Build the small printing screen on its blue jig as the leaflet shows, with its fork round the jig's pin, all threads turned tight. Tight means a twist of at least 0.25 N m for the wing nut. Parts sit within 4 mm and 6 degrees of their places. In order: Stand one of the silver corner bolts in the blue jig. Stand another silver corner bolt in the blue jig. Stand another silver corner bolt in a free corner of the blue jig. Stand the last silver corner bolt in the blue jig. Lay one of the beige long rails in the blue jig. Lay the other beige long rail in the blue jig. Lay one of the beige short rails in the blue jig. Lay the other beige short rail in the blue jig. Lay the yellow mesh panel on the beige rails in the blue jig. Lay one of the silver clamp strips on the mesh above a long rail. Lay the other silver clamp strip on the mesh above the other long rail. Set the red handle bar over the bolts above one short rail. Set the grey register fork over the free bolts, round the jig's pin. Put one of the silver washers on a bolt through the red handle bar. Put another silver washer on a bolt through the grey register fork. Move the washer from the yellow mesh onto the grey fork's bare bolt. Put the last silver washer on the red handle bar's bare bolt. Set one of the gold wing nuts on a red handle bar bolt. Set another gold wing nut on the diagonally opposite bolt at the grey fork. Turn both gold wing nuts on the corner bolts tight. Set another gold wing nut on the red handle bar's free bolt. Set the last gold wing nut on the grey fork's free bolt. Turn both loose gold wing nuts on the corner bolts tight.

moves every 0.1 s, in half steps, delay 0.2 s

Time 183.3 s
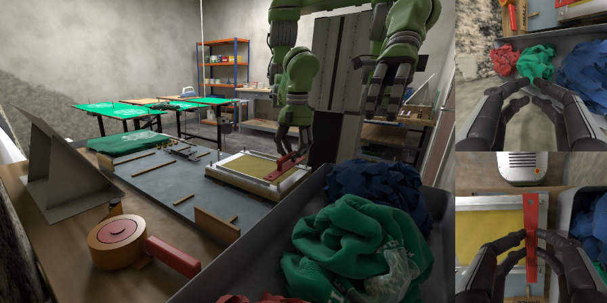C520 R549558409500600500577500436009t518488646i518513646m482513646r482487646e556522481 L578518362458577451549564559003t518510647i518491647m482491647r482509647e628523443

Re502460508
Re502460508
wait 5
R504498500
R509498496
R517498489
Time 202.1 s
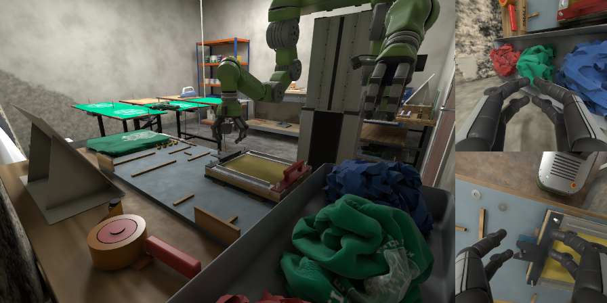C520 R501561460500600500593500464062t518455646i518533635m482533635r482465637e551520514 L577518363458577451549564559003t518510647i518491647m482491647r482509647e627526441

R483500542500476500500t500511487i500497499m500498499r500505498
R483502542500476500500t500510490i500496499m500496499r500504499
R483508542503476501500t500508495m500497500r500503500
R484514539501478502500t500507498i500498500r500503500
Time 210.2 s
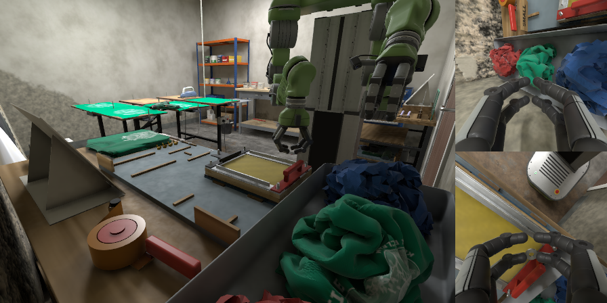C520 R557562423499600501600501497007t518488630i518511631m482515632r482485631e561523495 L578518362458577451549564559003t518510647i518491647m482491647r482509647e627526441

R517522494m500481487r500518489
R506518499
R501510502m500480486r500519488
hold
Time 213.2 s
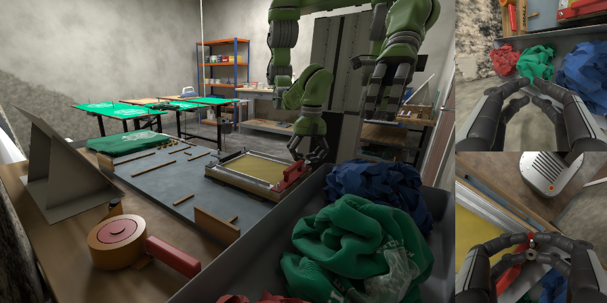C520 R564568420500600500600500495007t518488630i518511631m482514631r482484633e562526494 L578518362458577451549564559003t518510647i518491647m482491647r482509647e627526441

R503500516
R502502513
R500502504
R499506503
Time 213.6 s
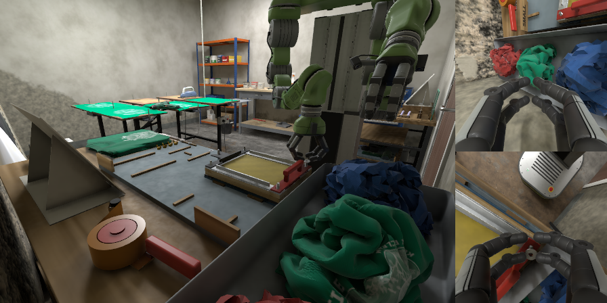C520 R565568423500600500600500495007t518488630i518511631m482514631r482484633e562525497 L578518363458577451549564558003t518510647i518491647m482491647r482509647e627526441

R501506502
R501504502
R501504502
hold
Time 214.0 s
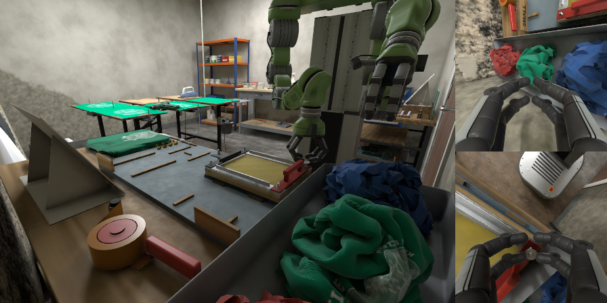C520 R565569422500600500600500495007t518488630i518511631m482514631r482484633e562526497 L578518362458577451549564559003t518510647i518491647m482491647r482509647e627526441

hold
hold
R499504503
R499508503
R499508503
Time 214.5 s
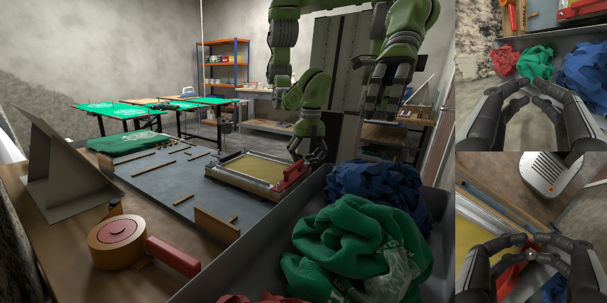C520 R565570422500600500600500495007t518488630i518511631m482514631r482484633e562526497 L578518362458577451549564559003t518510647i518491647m482491647r482509647e627526441

R501506502t500496501i500504500m500476483r500526478
R501504502t500491501i500510500m500481485r500520480
Rt500490501i500510500m500484485r500517481
Rt500493500m500485486r500516484
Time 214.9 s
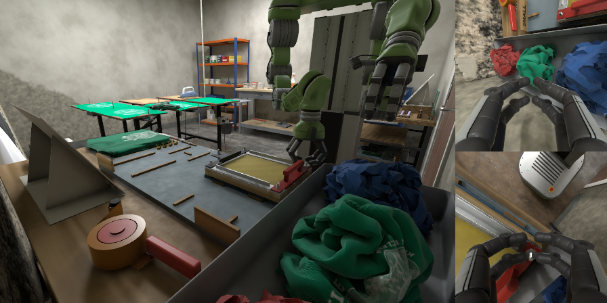C520 R565572422500600500600500495015t518484631i518515631m482515631r482485631e562527497 L578518362458577451549564559003t518510647i518491647m482491647r482509647e627526441

Rm500486486r500514488
Rm500486486r500511492
Ri500501500m500486487r500509496
Rm500487488r500508497
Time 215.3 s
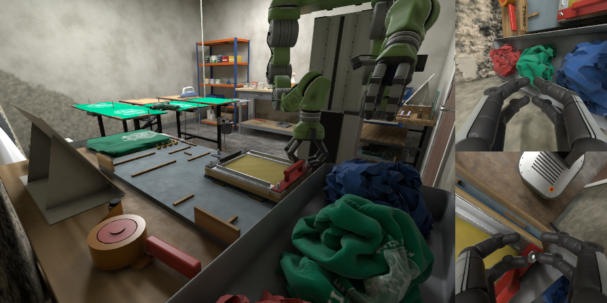C520 R564572422500600500600500495029t518477631i518522631m482518630r482487622e562527497 L577518362458577451549564559003t518510647i518491647m482491647r482509647e627526441

Rm500487489r500507499
Rm500488490r500505501
R499496503m500489492r500504502
R499484503m500491494r500504501
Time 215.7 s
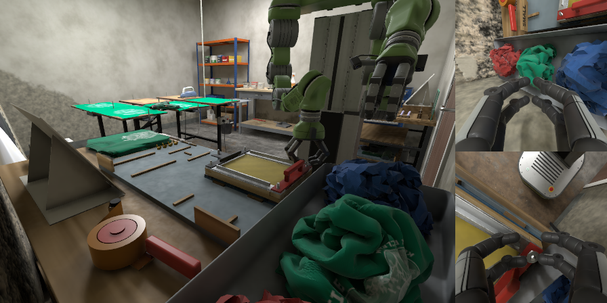C520 R565572422500600500600500495029t518477631i518522631m482517626r482485626e562527497 L578518363458577451549564559003t518510647i518491647m482491647r482509647e627526441

R496472506m500493497r500504500
R482470518499506503500m500496500r500503499
R464478531497516504500m500499502
R437488553497528504500m500502504r500503498
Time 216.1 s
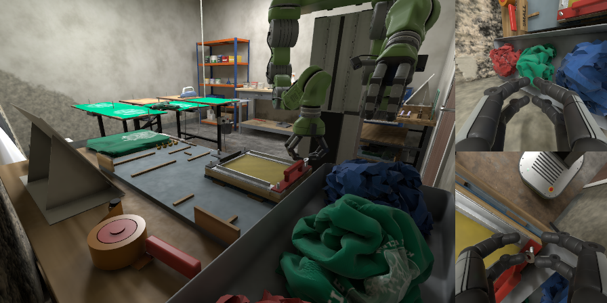C520 R563567424499600500600501493030t518477631i518523631m482512622r482482631e562525498 L578518362458577451549564559003t518510647i518491647m482491647r482509647e627526441

R414496571497536504500m500503505r500502499
R402500581496540506500m500505505r500501499
R400502582496542506500m500505504r500499500
R398500583496544506500m500506503r500496501
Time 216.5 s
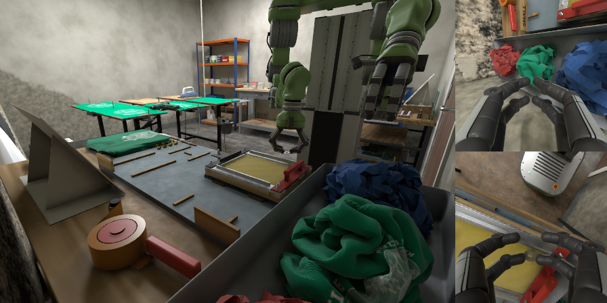C520 R546566437496600497595503469030t518477631i518523631m482515628r482483629e559528511 L578518363458577451549564559003t518510647i518491647m482491647r482509647e627526441

R398500583497544508500m500505501r500495501
R400500582497542508500
R400502582497542508500m500502500
R399502581497544508500
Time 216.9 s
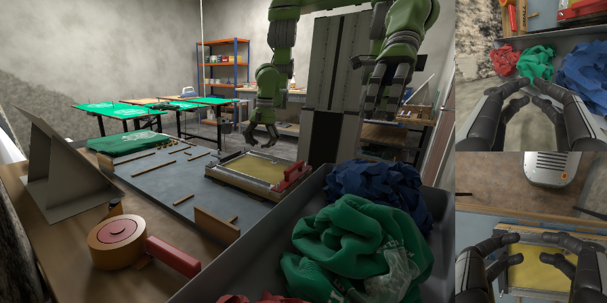C520 R525566455491600496581504441030t518477631i518523631m482521631r482479630e560530523 L577518363458577451549564559003t518510647i518491647m482491647r482509647e627526441

R397502581497544508500r500499500
R397500581497544508500
R398500583497544508500
R398498583497542508500
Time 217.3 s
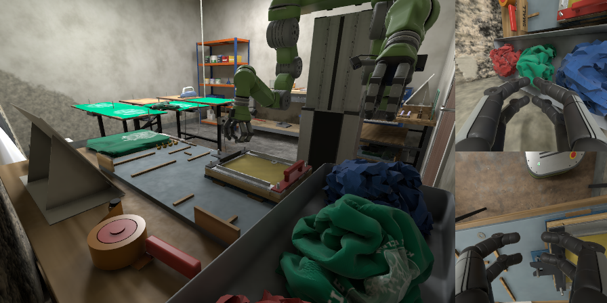C520 R503566472486599496557505418030t518477631i518523631m482522631r482478630e562531526 L577518363458577451549564559003t518510647i518491647m482491647r482509647e627526441

R398500583497542508500
R397500581497544508500
R397500581497544508500
R397500581497544508500
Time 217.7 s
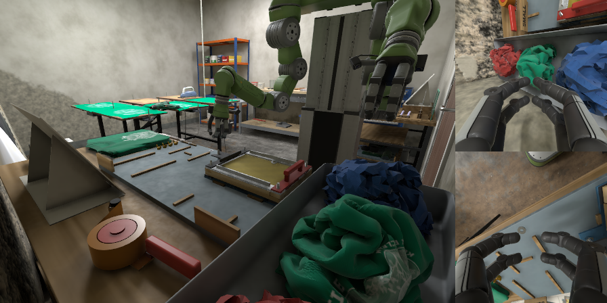C520 R481566489481598498529504404030t518477631i518523631m482522631r482477630e557533523 L577518363458577451549564559003t518510647i518491647m482491647r482509647e627526441

R399498581497542508500
R405498575497540508500
R417504567498536505500
R434520552498528505500
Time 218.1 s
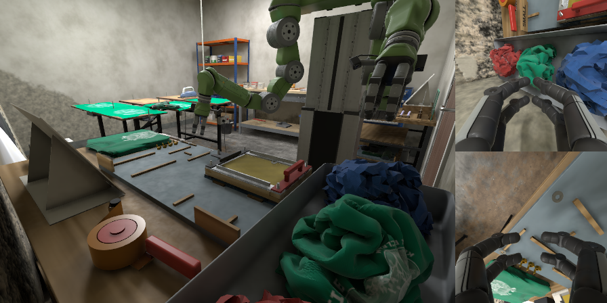C520 R460566506477597502498502400030t518477631i518523631m482522631r482477630e545533521 L577518363458577451549564558003t518510647i518491647m482491647r482509647e627526441

R454536538498520505500
R475544521500512504500
R489540510
R497528504
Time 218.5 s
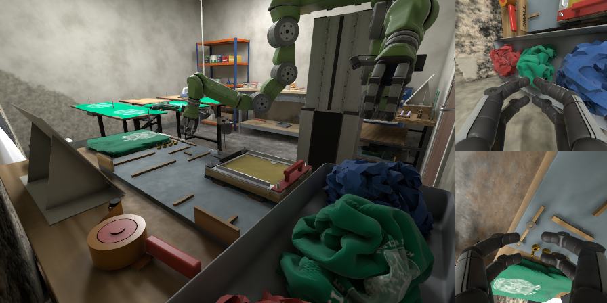C520 R449573515475597505482500402030t518477631i518523631m482522631r482477630e538534522 L577518363458577451550564558003t518510647i518491647m482491647r482509647e627526441

R500516500
R500506500
hold
hold
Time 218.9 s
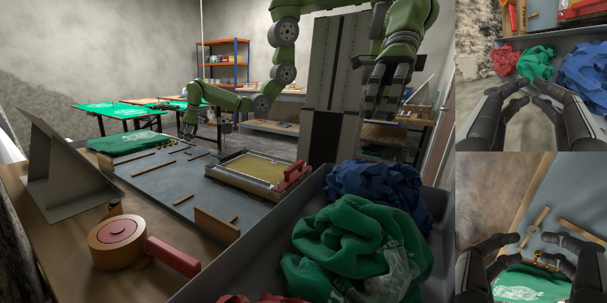C520 R448577515474597505482501402030t518477631i518523631m482522631r482477630e539535522 L577518363458577451550564558003t518510647i518491647m482491647r482509647e627526441

hold
hold
R504498500
R504498498
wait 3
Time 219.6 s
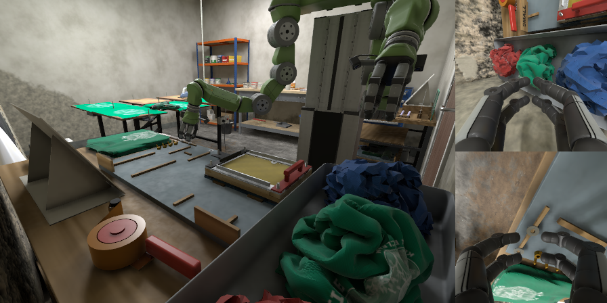C520 R449577515474596505482501402030t518477631i518523631m482522631r482477630e539535522 L577518363458577451550564558003t518510647i518491647m482491647r482509647e627526441

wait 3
R502498499500496500500
R499498498500490500500
R498500496499484498500
R498502496497482499500
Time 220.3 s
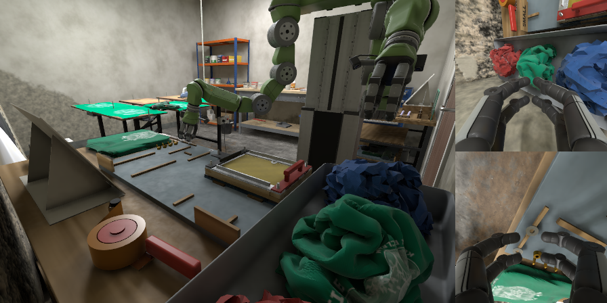C520 R448577515474597504485501401030t518477631i518523631m482522631r482477630e539535522 L577518363458577451550564558003t518510647i518491647m482491647r482509647e627526441

R499510498498486501500
R500518500t500503500i500497500m500497500r500503500
R503516501t500509500i500491500m500491500r500508500
R503510501t500501499i500498499m500499499r500501499
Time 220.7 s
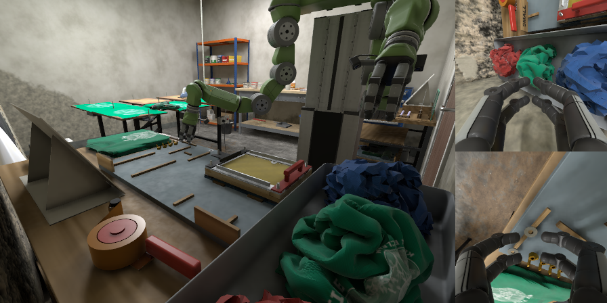C520 R448580514474597501495500400028t518478631i518522631m482522631r482478630e539535523 L577518363458577451550564558003t518510647i518491647m482491647r482509647e627526441

R503506501t500502498i500496498m500496498r500504498
Rt500502500i500496500m500496500r500504500
Rm500496501r500504501
Rt500503501i500496501m500496501r500504501
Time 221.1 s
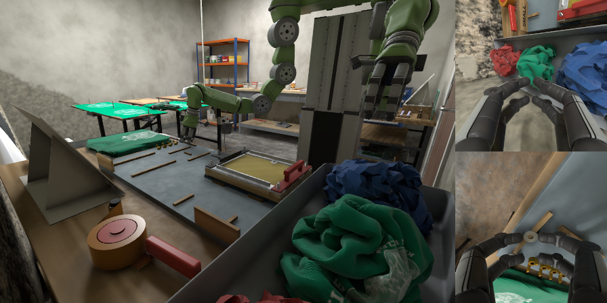C520 R448581514474597501495500400018t518483630i518516630m482516630r482483629e539535523 L577518363458577451550564558003t518510647i518491647m482491647r482509647e627526441

Rt500500499i500499500m500499500r500500501
Rt500502498i500496497m500497498r500502498
R501498502t500503498i500494497m500496498r500503498
R502482499t500505498i500494497m500496498r500505498
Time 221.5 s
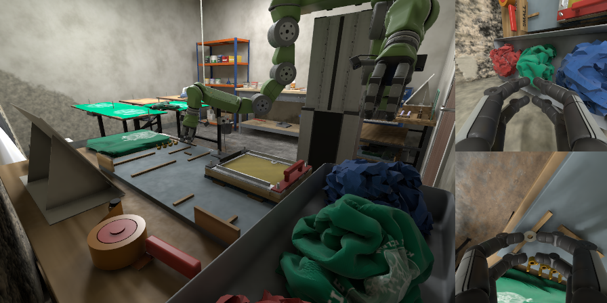C520 R448581514474597501495500400016t518483631i518515631m482513630r482486630e539535523 L577518363458577451549564558003t518510647i518491647m482491647r482509647e627526441

R505464496i500493498m500496499
R517444476500498500500t500506497i500492496m500496498r500504498
R532428451t500507497i500490496m500496499r500504499
R550428420500498500500t500508496i500489495m500496498r500504498
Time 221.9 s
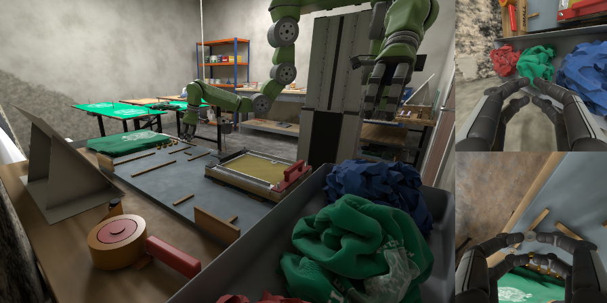C520 R449574512474597501495500400016t518483631i518515631m482508628r482491628e539534522 L577518363458577451550564558003t518510647i518491647m482491647r482509647e627526441

R562436399500498500500
R568460389499496498500
R569482386499496498500
R569496386499496498500
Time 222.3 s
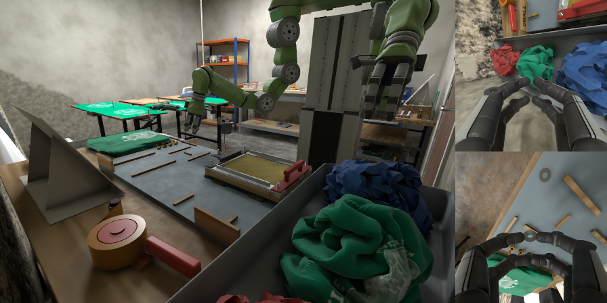C520 R461562492474596501497500400015t518483631i518515631m482506627r482493627e543532518 L577518363458577451549564559003t518510647i518491647m482491647r482509647e627526441

R569498386
R570500388499496498500
R570500388
R569500386497496499500
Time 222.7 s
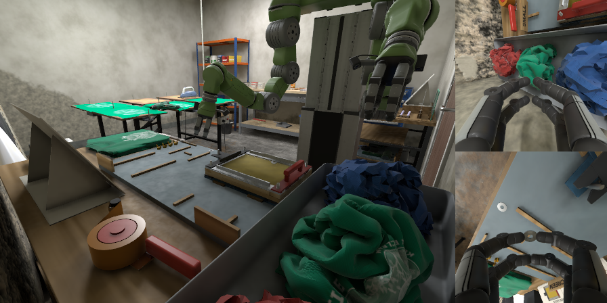C520 R475561467474597501499501400015t518484631i518515631m482506627r482493627e546532512 L577518363458577451550564559003t518510647i518491647m482491647r482509647e627526441

R568498389497496499500
R568498389499496498500
R570500388500496500500
R570500388498496501500
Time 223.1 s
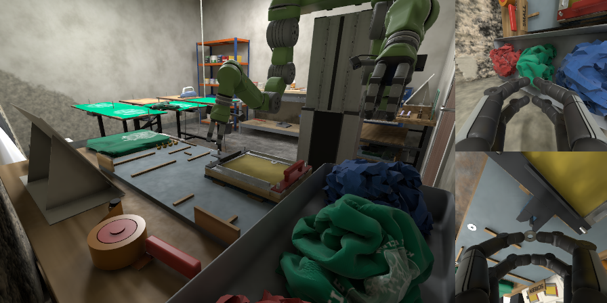C520 R490561443474597500502501400015t518484631i518515631m482506627r482493627e545530502 L577518363458577451549564559003t518510647i518491647m482491647r482509647e627526441

R570498388497496499500
R568498389
R568498389497496499500
R568498389497496499500
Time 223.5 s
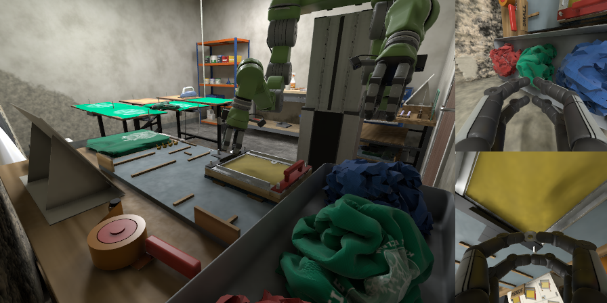C520 R504561418474597500504501400015t518484631i518515631m482506627r482493627e546526487 L577518363458577451549564559003t518510647i518491647m482491647r482509647e627526441

R566498390497496499500
R564498395497496499500
R558498405497496499500
R545504424497496499500
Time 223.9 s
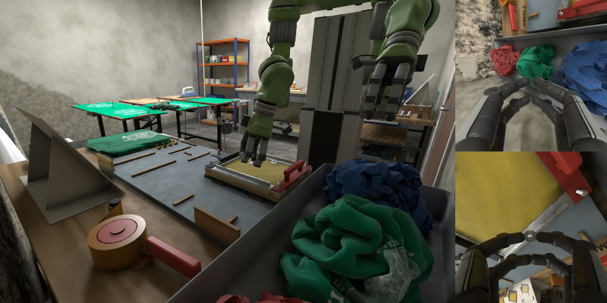C520 R518562394474597499506501400015t518484631i518515631m482506627r482493627e550517469 L578518362458577451549564559003t518510647i518491647m482491647r482509647e627526441

R534512446
R519520471
R509522487
R501516497
